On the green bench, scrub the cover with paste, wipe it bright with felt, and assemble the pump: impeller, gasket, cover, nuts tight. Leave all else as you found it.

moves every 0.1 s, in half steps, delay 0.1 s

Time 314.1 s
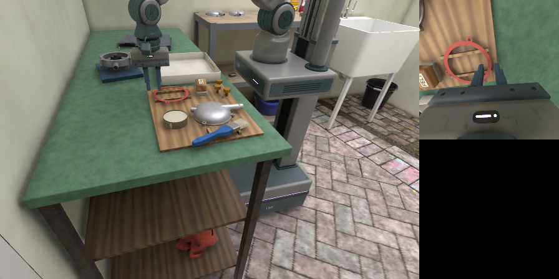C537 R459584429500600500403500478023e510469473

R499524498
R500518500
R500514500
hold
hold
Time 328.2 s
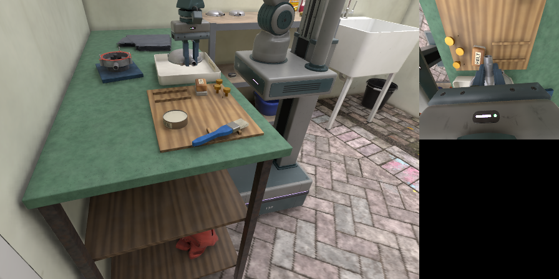C537 R488565440500600500405500470018e536449487

R441482555503576500500
R441484555501576502500
R442482557501576502500
R441482558500576500500
R441484558500576500500
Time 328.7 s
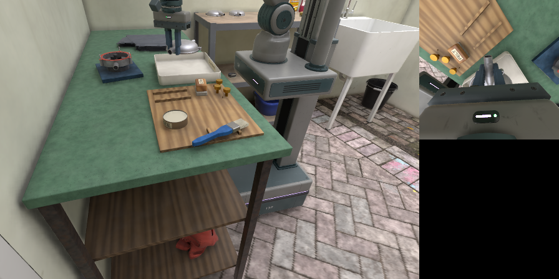C537 R473560455500600500407500538018e534449490

R442486557503576500500
R441490555503576500500e477510492
R441494555500578500500
R441498555500578500500
R442498557500576500500
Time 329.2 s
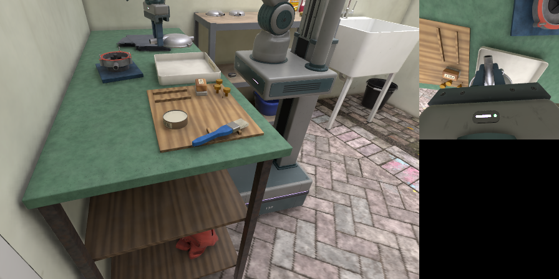C537 R457557469500600500453500588018e528452490

R441498555501576502500
R441498555501576502500
R441500555500576500500
R439500556500576500500
R441500555500578500500
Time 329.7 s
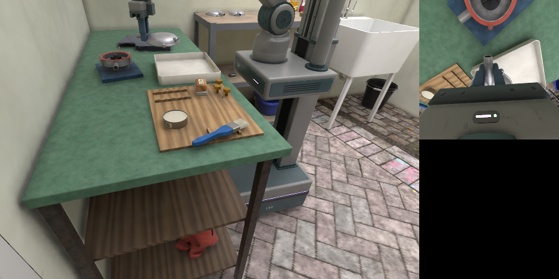C537 R442557483500600500520500598018e519457489

R443502554500578500500
R444508555501574502500
R449518549501566502500
R458526540498556501500
R472528525498538501500
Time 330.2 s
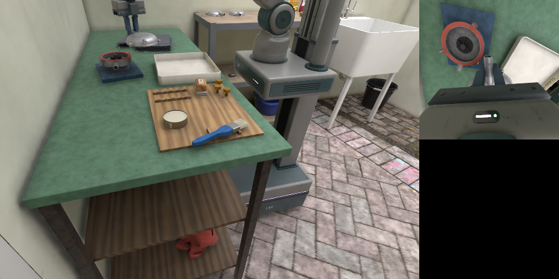C537 R427560497500600501577500564018e507466489

R483528517500522500500
R493520507500510500500
R497512502
hold
R502502499
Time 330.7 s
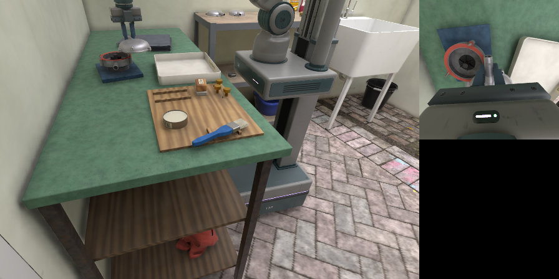C537 R422566501500600500588500547018e502471489

hold
hold
R494498502
R485498503
R472500506
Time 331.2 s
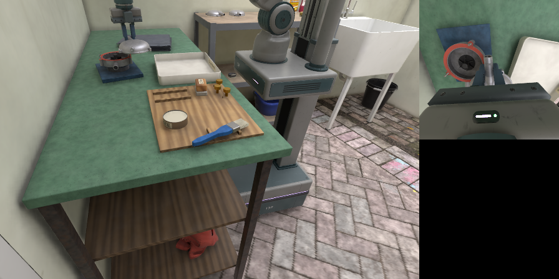C537 R422566501500600500588500547018e501471489

R460502509
R449504512
R441504513
R439504512
R444504511
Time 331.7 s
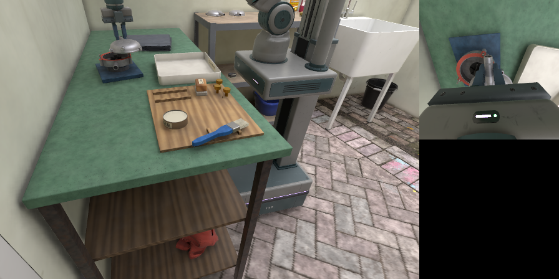C537 R411567504500600500588500547018e493480491

R454506508
R466506507
R481504504
R491502501
hold
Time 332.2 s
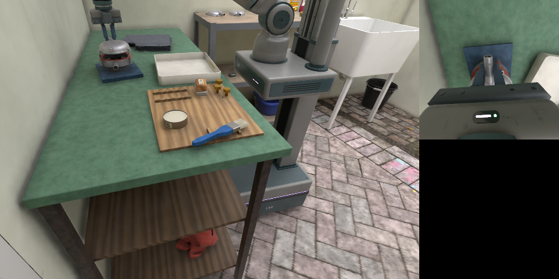C537 R400569506500600500588500547018e486491494

R500500500
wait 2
R501502502
R500506500
R500508500
R502508499
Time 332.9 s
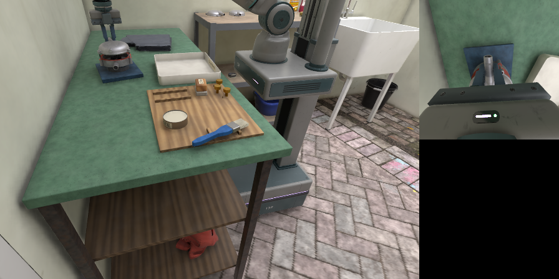C537 R400570506500600500588500547018e485492494

R501510502
R501514502
R500498500500500500500
R500496500
hold
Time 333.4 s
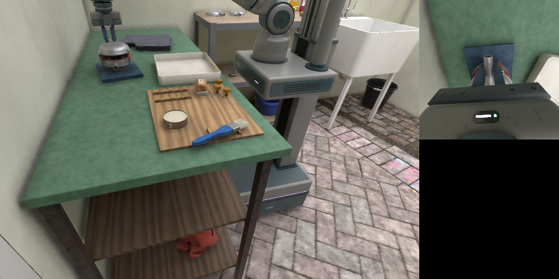C537 R400570506500600499588501547018e485492495

hold
R500498500500500500500
hold
hold
R501500502
R501502502
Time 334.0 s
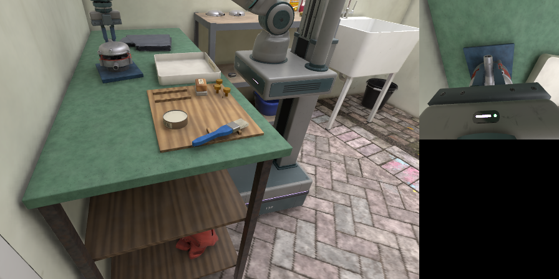C537 R400570506500600499588501547018e485492495

R500504500
R500504500
hold
hold
R500502500
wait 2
R500502503
R501502502
R503502500
R503502498
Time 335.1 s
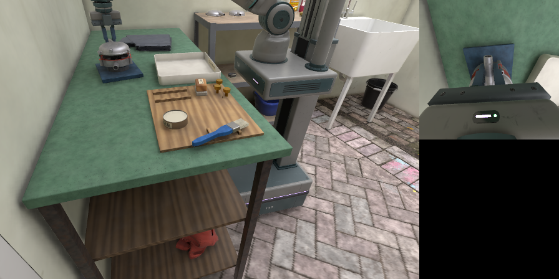C537 R400570506500600499588501547018e485492495

R500502497
R498502497
R498502497
R496502498
R496502501
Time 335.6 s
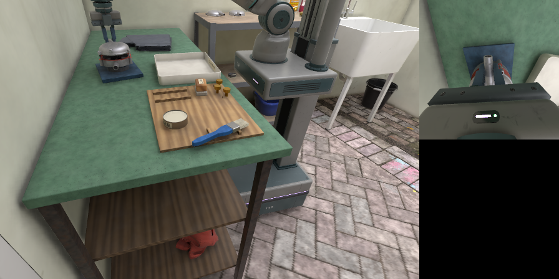C537 R400570506500600499588501547018e485492495

R495500504
R498500504
R501500504
R502502506
R502502503
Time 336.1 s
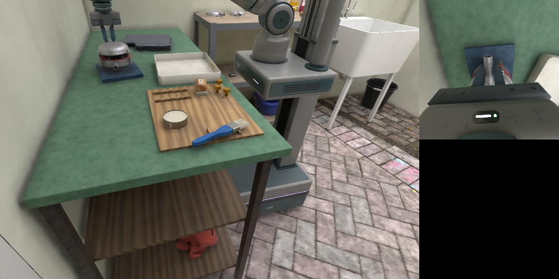C537 R399570506500600499588501547018e485493495

R504502502
R502498499
R500498500
R500500500
R500502500500500500500
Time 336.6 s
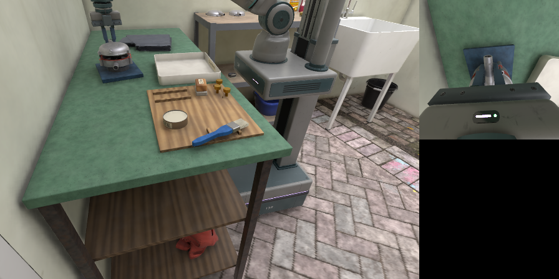C537 R399571507500600499588501547018e485493495

R500500500
R500500500
R500502500
R500504500
hold
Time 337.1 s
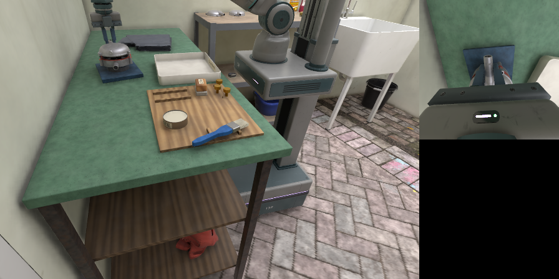C537 R399572507500600500588501547018e485493495

R500502500
R500502500
R502504499
hold
R500502500
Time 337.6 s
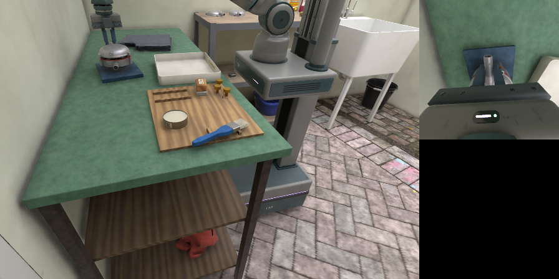C537 R399573507500600500588501547018e484493495

R500502500
R500504500
R502502499
R502502499
R500502500
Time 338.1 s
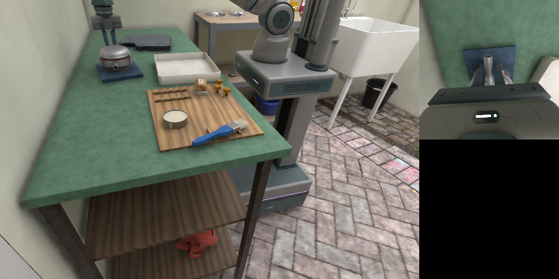C537 R399574507500600500588501547018e484494495

R500504500
hold
R502502499
R502502499
R500504500
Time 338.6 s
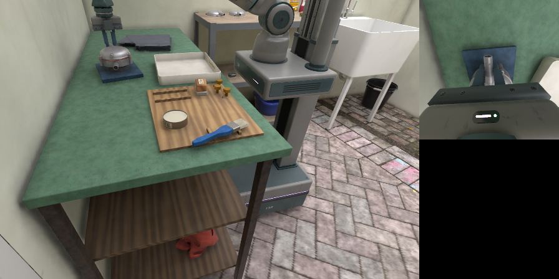C537 R399575507500600500588501547018e484494495

R500504500
R500504500500500500500
R500504500500498500500
R500504500499498498500
hold
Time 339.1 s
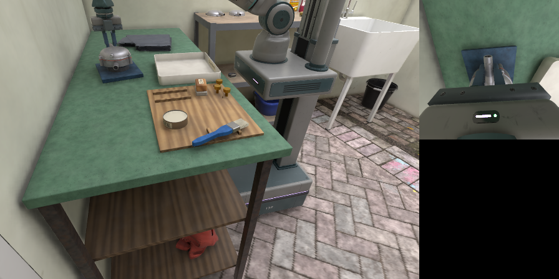C537 R399575506500600499588501548018e484495495

R502504499499500498500
R502502499499500498500
R500498500
R500498500500500500500
hold
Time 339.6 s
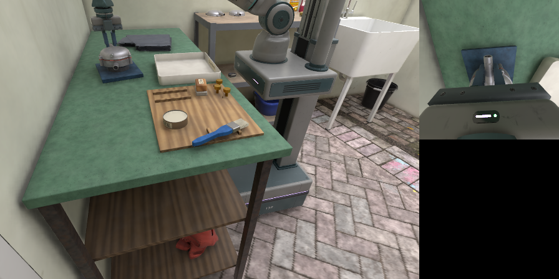C537 R399575506501600498588500548018e484495496

hold
hold
R500500500499500498510
R500500500500500500505
hold
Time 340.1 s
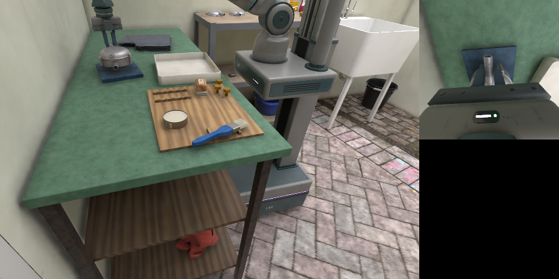C537 R399575506500600498588500548026e484495495

R500494500
R500488500
R502474499
R506458498500496500500
R520448490500488500500
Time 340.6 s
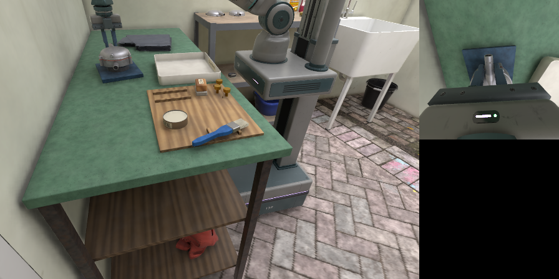C537 R399573506500600499588500548023e484494495

R540446484500478500500
R566454472500462500500
R591466462500448497513
R609480453500436497500
R616490448502432499500
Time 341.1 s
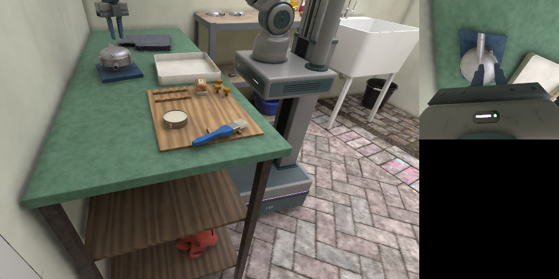C537 R412561501500600499572501569034e496477492

R620498448500430500500
R621504445499428498500
R620510448500428497500
R619514446502430499500
R619520446502430499500
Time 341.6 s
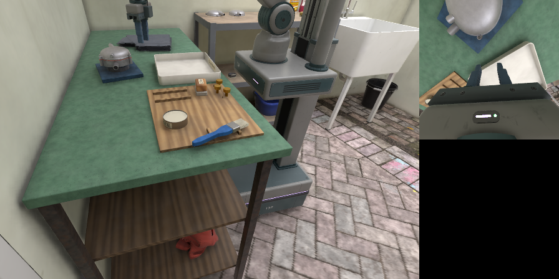C537 R443561487500600499517500599036e518457491

R619524446499430498500
R617528447499432498500
R617528447500432500500
R617528447502430499500
R619528446500430497500
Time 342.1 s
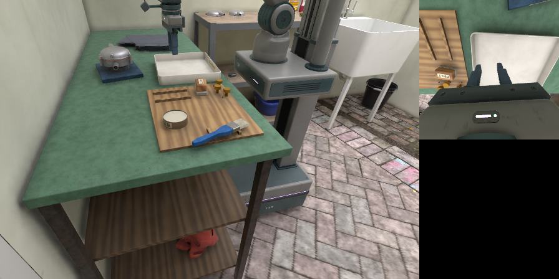C537 R473567473500600500456500590036e535448492

R616530446499432498500
R616530446499432498500
R610530450500436500500
R596532455500444500500
R571526466499458498500
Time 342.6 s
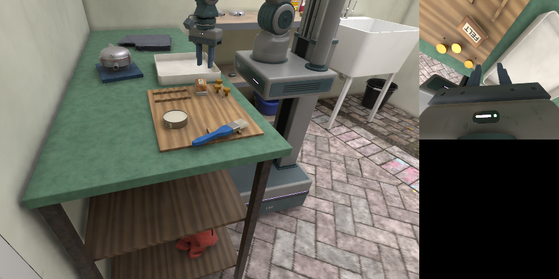C537 R503574460500600501412500548036e546445491

R548520478499472498500
R525512490499484498500
hold
R502500499
hold
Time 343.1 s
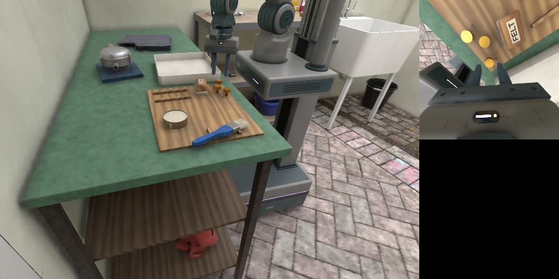C537 R515579455500600500403500526036e546445488

R500500500
R499502498
R499506498
R499512498501500502500
R499520498
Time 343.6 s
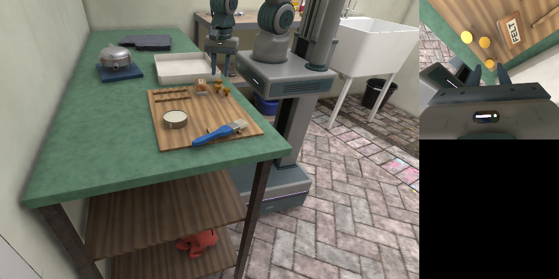C537 R515579455500600500403500526036e546445488

R499526498
R499528498
R500524500
R500516500
hold
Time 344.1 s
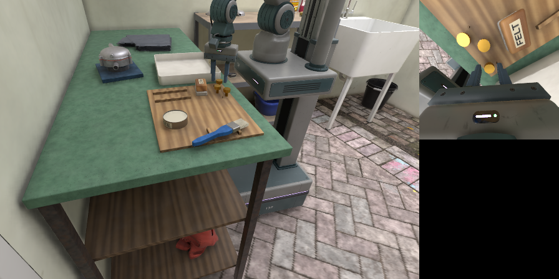C537 R515585454500600501403500526036e540448483

R498502501
R501500502500500500464
hold
R500500500
hold
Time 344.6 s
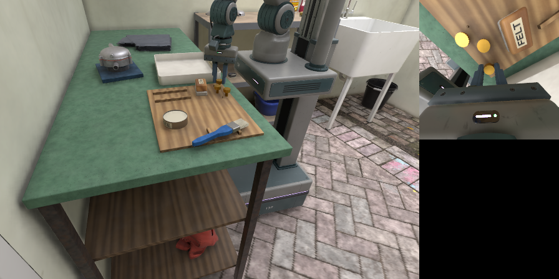C537 R515586455500600500403500526023e540448483

hold
hold
R500494500
R500486500
R498472501
R494462502498498501500
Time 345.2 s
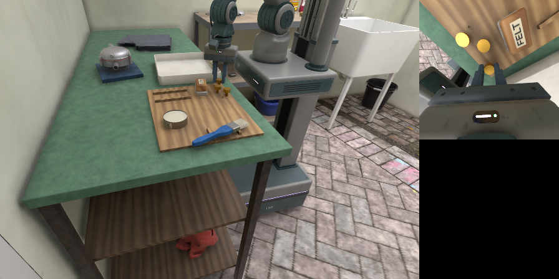C537 R515585455500600501403500526022e541448484

R481450508500490500500
R463442514500478500500
R438442523500464500500
R416448531500452500500
R399458538500442500500
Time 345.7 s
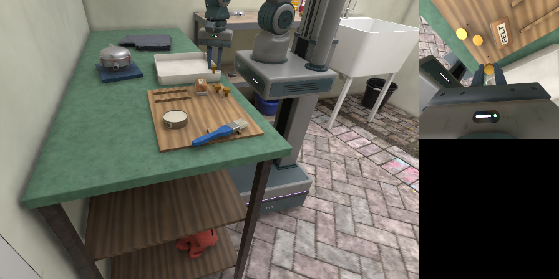C537 R507573457499600500401499511022e548444492

R390466542500436500500
R386472543501434502500
R386474543501434502500
R386474543501432502500
R386474543501432502500
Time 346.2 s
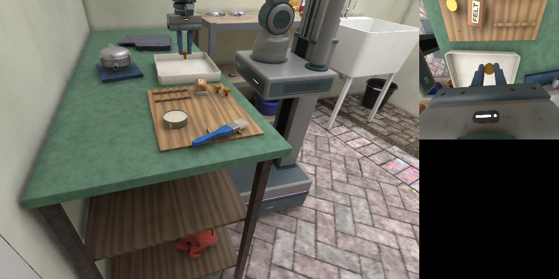C537 R479564467500600499409500458022e538447496

R386474543501432502500
R386476543501434502500
R386478543500434500500
R387484542500434500500
R390498540500436500500
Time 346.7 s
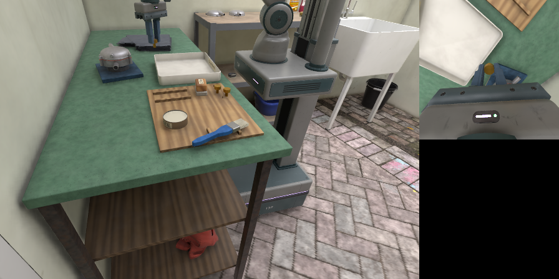C537 R450557478500600500449500414022e521454503

R401512537501440502500
R421524530501452502500
R444530521501466502500
R470528509500482500500
R488520504500492500500
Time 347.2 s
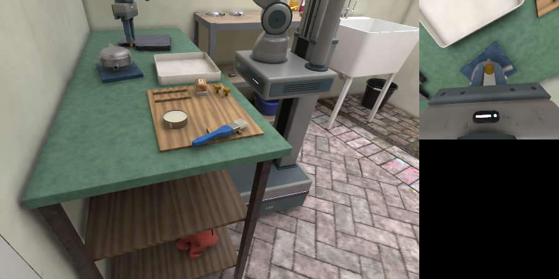C537 R427560487500600500493500400022e504467509

R498510501
R500502500
hold
hold
hold
R500504500
